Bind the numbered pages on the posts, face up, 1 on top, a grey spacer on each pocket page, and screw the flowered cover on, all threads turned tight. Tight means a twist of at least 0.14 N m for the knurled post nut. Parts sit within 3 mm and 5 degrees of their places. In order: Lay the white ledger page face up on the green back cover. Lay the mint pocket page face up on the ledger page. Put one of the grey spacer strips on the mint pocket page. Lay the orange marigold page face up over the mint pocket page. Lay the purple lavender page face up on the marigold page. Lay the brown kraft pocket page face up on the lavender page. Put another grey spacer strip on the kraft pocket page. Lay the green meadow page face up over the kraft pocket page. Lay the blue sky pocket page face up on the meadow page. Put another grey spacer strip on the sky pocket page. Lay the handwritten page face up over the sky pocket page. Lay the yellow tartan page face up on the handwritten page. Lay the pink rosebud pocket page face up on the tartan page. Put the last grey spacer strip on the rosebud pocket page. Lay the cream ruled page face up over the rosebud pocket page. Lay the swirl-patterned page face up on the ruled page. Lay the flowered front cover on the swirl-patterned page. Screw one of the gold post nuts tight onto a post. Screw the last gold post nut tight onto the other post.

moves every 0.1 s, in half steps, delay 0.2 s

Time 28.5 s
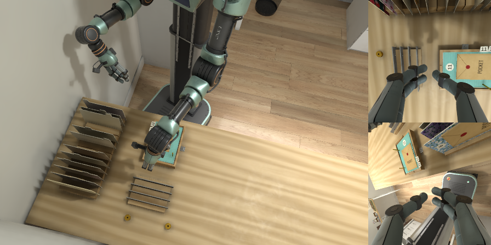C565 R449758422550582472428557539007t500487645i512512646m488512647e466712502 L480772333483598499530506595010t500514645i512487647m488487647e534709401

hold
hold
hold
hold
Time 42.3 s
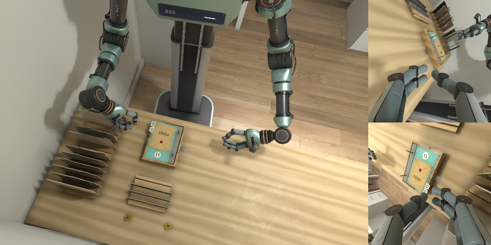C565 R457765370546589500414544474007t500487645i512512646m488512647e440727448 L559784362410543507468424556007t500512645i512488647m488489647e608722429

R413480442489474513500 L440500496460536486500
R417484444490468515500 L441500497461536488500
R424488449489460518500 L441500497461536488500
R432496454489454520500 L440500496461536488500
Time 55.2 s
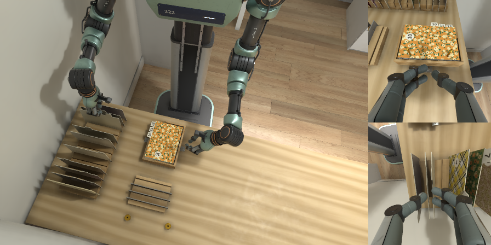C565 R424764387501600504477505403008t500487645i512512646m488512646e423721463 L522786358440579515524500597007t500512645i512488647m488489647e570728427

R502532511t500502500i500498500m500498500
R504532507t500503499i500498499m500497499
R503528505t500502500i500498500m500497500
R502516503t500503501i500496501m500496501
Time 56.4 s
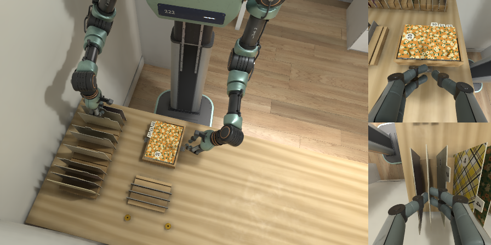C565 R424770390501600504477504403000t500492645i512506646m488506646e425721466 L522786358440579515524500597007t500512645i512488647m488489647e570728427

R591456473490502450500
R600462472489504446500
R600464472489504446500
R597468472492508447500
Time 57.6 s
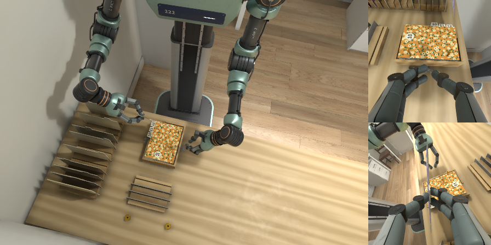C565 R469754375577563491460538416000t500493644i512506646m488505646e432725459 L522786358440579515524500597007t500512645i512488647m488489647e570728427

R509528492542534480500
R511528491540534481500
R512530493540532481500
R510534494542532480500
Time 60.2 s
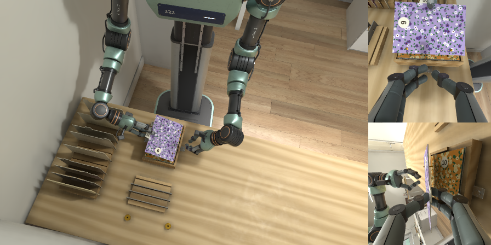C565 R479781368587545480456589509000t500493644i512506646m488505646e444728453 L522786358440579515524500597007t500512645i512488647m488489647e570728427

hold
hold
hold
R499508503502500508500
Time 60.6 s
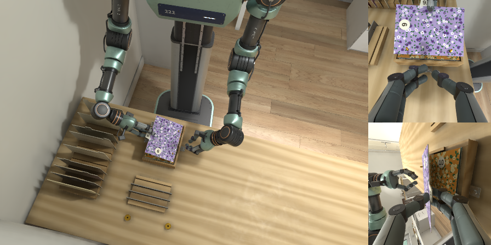C565 R479782368585548480453587510000t500493644i512506646m488506646e445728453 L522786358440579515524500597007t500512645i512488647m488489647e570728427

R499520503505500516500
R499530503506500522500
R498534501505500525500
R497532502505502525500
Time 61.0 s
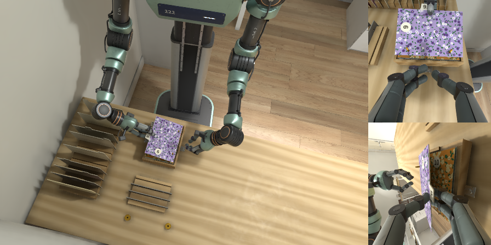C565 R479784368583553481448585511000t500493644i512506646m488506646e446728453 L522786358440579515524500597007t500512645i512488647m488489647e570728427

R497526502505500520500t500515492i500486493m500486493
R499516503503500512500t500505498i500495498m500495498
Rt500499501i500500499m500500499
Rt500497500i500501499m500501499
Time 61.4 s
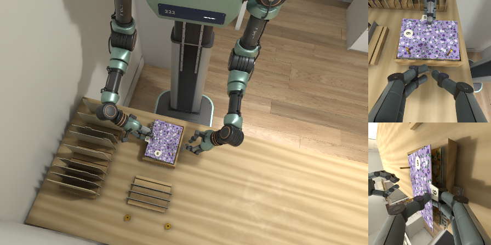C565 R478792368572567483434574514000t500494644i512507647m488507647e450729453 L522786358440579515524500597007t500512645i512488647m488489647e570728427

Rt500496500i500501499m500502499
Ri500501499
hold
hold
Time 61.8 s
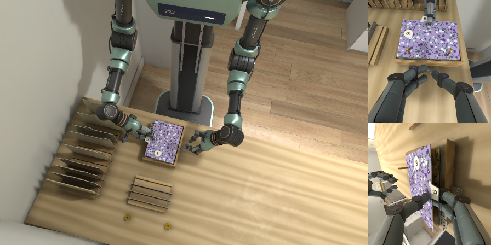C565 R478792368571568483434573515002t500490644i512510646m488509646e450729453 L522786358440579515524500597007t500512645i512488647m488489647e570728427

hold
hold
R499498503501500502500
R491498505502500508500m500502500
R481496507505502516500
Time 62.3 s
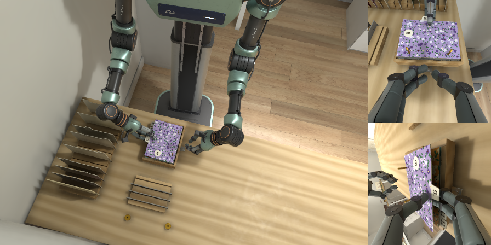C565 R478792368571568483434573515003t500489644i512510646m488509646e450729453 L522786358440579515524500597007t500512645i512488647m488489647e570728427

R473494509506502522500m500501500
R468488509507502524500m500499500
R473468509505500520500m500499500
R479446508503500512500t500501500
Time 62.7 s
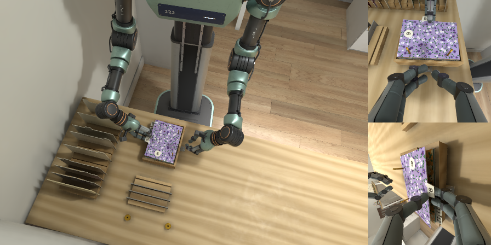C565 R474792369564575484427566517005t500489644i512511646m488511646e450729454 L522786358440579515524500597007t500512645i512488647m488489647e570728427

R487444505501500506500t500500501i500501500m500502500
R493456504t500499501
R498476501t500498501i500501501
hold
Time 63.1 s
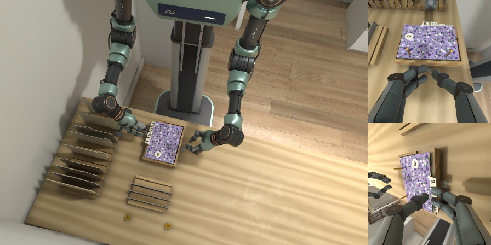C565 R469784370556582486420557519004t500489644i512511646m488510646e449729457 L522786358440579515524500597007t500512645i512488647m488489647e570728427

R501498502
hold
B500499501
B497494510
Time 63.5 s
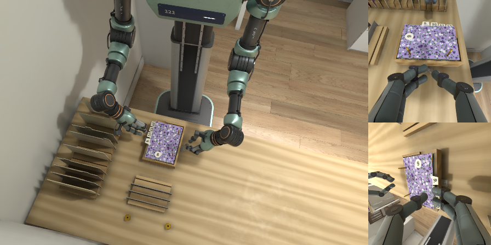C565 R469781370556582486420557519007t500488645i512512647m488512646e448729457 L522786358440579515524500597007t500512645i512488647m488489647e570728427

B493484527
Rt500499500 B489472545
B486464557
B484460563
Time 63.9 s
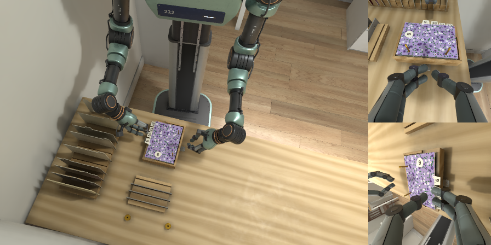C565 R471781370556582489419557515007t500488645i512512647m488512646e446729456 L525787360439579512519500598007t500512645i512488647m488489647e569728431

B485462561
B488469550
B493481533
B497492516
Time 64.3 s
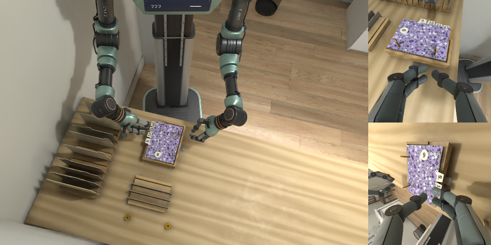C565 R472780372558582499418558501008t500487645i512512647m488512646e434729452 L526786372439579501502500600007t500512645i512488647m488489647e559728448

hold
hold
hold
hold
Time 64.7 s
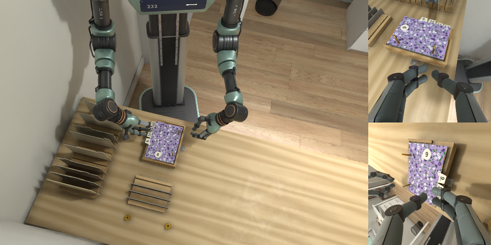C565 R473781371557582502418557497008t500487645i512512647m488512646e431729449 L527786373439579498498500600007t500512645i512488647m488489647e556728453

hold
hold
hold
hold
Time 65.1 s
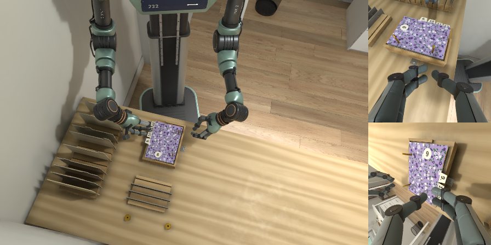C565 R473781371557582502418557497008t500487645i512512647m488512646e430729449 L528786374439579499498500600007t500512645i512488647m488489647e556728453

hold
hold
R489490493498492504500 L495496487500508500500
R477482481494484506500 L489496469500516500500
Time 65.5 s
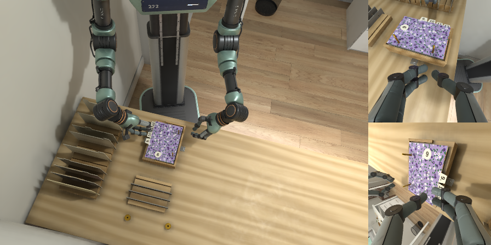C565 R473781371557582502418557497008t500487645i512512647m488512646e430729449 L528786373439579499498500600007t500512645i512488647m488489647e556728453

R462472462492472509500 L482498446500524500500
R451464447489462513500 L481498435500530500500
R442454439487456517500 L482494441500528500500
R439450438486454520500 L488494459500522500500
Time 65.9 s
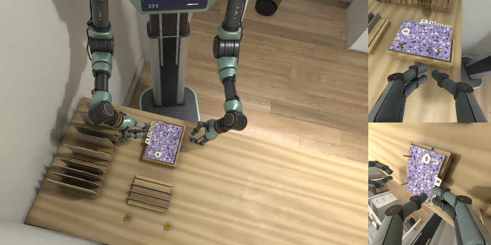C565 R469778367554584505417554486008t500487645i512512647m488512646e428728443 L526786368439579505508500600007t500512645i512488647m488489647e555726443

R438450441486452520500 L494496482
R438448441485450518500
R439450443485452518500 L500498504
R437452439486452520500
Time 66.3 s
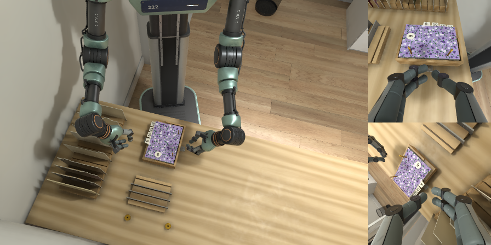C565 R456768353539591512421540454008t500487645i512512647m488512646e426723426 L523786358440579515523500597007t500512645i512488647m488489647e555719427

R438454437486452520500
R439460438485454518500
R435478436485454518500
R433498437485454518500
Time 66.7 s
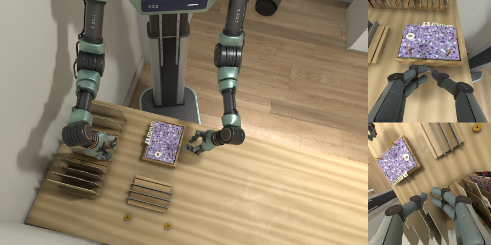C565 R442759340523597513438525425008t500487645i512512647m488512646e425716411 L523786358440579514523500597007t500512645i512488647m488489647e554719427

R437518439487458517500
R444532447489466513500
R458532460492476509500
R473524474493484508500
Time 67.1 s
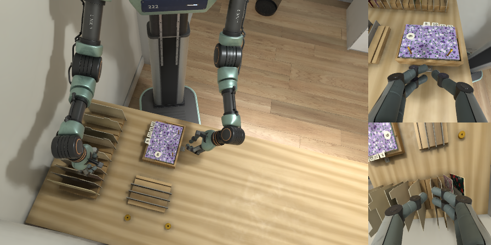C565 R426759324506600508467509406008t500487645i512512647m488512646e425709400 L523786358440579514523500597007t500512645i512488647m488489647e554719427

R489510488496492505500
hold
hold
hold
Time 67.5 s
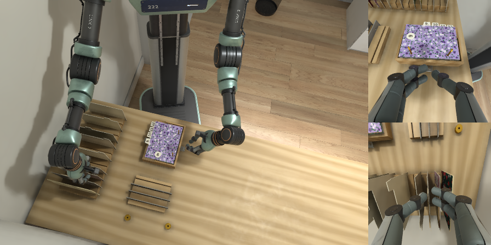C565 R421764319501600505476505403008t500487645i512512647m488512646e425705396 L523786358440579514523500597007t500512645i512488647m488489647e554719427

R500510504
R500524507498498501500
R500536512
R501540513t500502500i500498500m500498500
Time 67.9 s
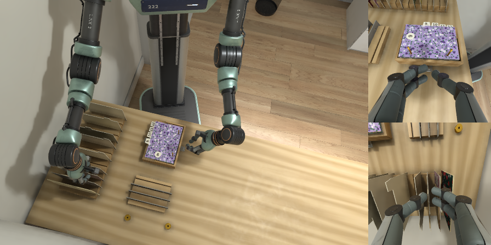C565 R421764319501600505476505403008t500487645i512512647m488512646e425705396 L523786358440579514523500597007t500512645i512488647m488489647e554719427

R500532512t500503499i500497499m500498499
R501522509t500502500i500496500m500498500
R501510506t500504501i500495500m500496501
Rt500503501m500497501
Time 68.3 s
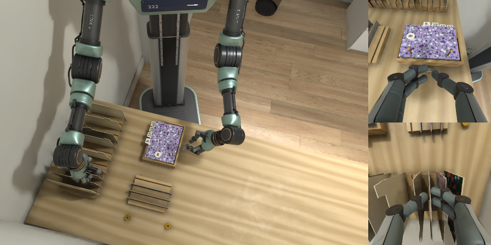C565 R421773321501600504477504403004t500489645i512510646m488511646e426707398 L523786358440579514523500597007t500512645i512488647m488489647e554719427

Rt500504500i500496500m500496500
Rt500505497i500496498m500497498
Rt500513493i500489495m500491495
Rt500521488i500483491m500485492
Rt500522487i500482490m500484492
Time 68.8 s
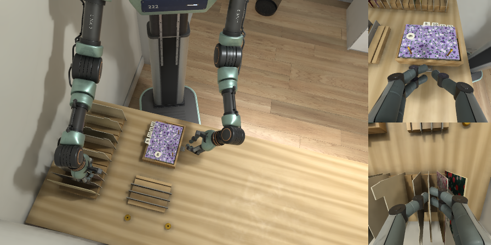C565 R421774321501600504477504403000t500492645i512506647m488507646e426707398 L523786358440579514523500597007t500512645i512488647m488489647e554719427

R502494503
R502480503
R503462501499500498500
R508442498499500494500
R522430494497500488500
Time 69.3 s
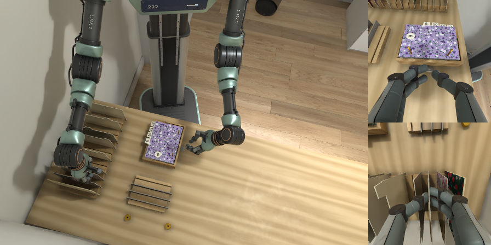C565 R421772321501600504477504403000t500493644i512506646m488506645e426707399 L523786358440579514523500597007t500512645i512488647m488489647e554719427

R549436485493500472500
R573448478491502457500
R585454476490504450500
R590456476490504448500
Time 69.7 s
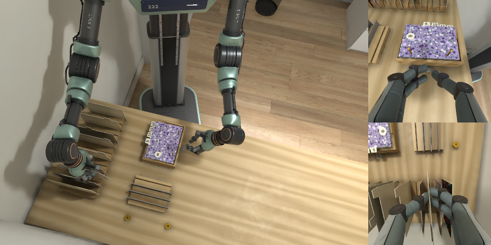C565 R428759319515599500477504403000t500493644i512505646m488506646e423706398 L523786358440579514523500597007t500512645i512488647m488489647e554719427

R589458478490504448500
R588460481492506447500
R580468495499512450500
R571478510508520454500
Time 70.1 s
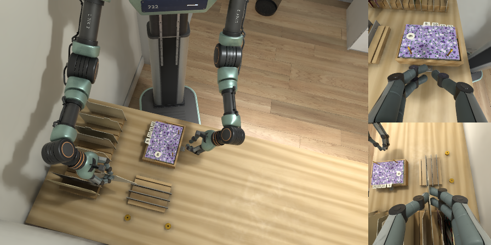C565 R448750313551586493476506403000t500493644i512505646m488506646e423705397 L523786358440579514523500597007t500512645i512488647m488489647e554719427

R554492529521526460500
R539504544529530467500
R524512553534530475500
R515516558536530479500
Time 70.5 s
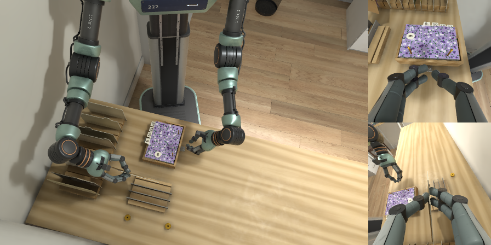C565 R462747316573567491466525409000t500493644i512505646m488506646e423708400 L523786358440579514523500597007t500512645i512488647m488489647e554719427

R514518559539530480500
R514518559540530481500
R513518557540530481500
R514520559540532481500
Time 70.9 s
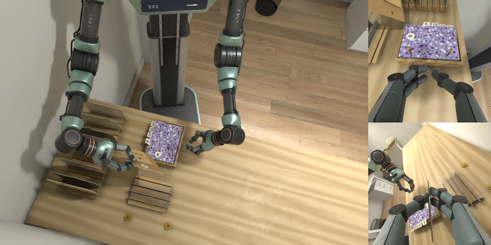C565 R465750326580559490454550426000t500493644i512505646m488506646e420715412 L523786358440579514523500597007t500512645i512488647m488489647e554719427

R515524561540532481500
R515530561539530480500
R514544559541530479500
R514558559540530481500
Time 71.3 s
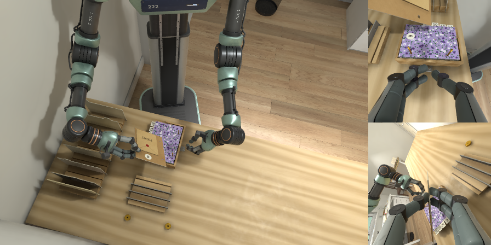C565 R468755339585551487449576460000t500493644i512505646m488506646e416721425 L523786358440579514523500597007t500512645i512488647m488489647e554719427

R514566556538528482500
R514566552534526483500
R510554541527522487500
R506538531518514492500
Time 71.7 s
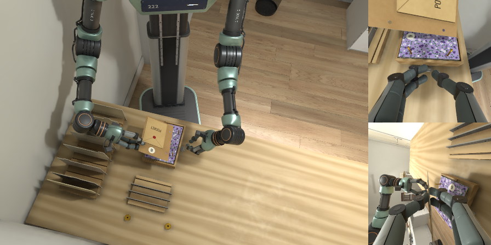C565 R470766350588544483454588490000t500493644i512505646m488506646e416724438 L523786358440579514523500597007t500512645i512488647m488489647e554719427

R505516516510506497500
R501504506
hold
hold
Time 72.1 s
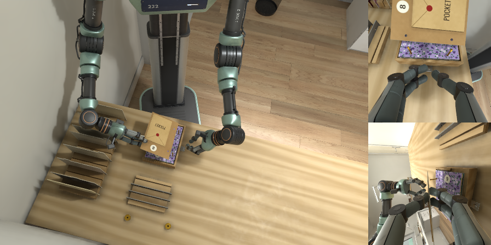C565 R472774356589541479460591509000t500493644i512505646m488506646e418726444 L523786358440579514523500597007t500512645i512488647m488489647e554719427

R509500499502500499500
R520504498506500499500
R526508497506500499500
R523510496
R513512499
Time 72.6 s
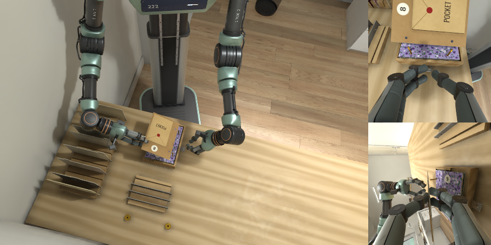C565 R473775356589541480461591511000t500493644i512505646m488506646e419726443 L523786358440579514523500597007t500512645i512488647m488489647e554719427

R505512501
R501514502502500503500
R498516501502500508500
R498516501502500508500
